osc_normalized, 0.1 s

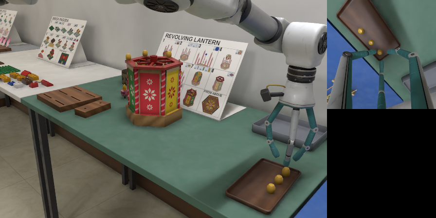R 298 -830 53, 0 0 -100, 100 3 0, 38, tips 0 -25 199, 22 13 200, -22 13 200. Base. Camera -459 -789 448, 87 34 -36, 37 -93 1

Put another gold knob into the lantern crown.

[0.000, 0.000, 0.000, 0.000, 0.000, 0.000, 0.56, 0.000, 0.000, 0.000, 0.000, 0.000, 0.000, 0.000, 0.000, 0.000, 0.000, 0.000, 0.000]
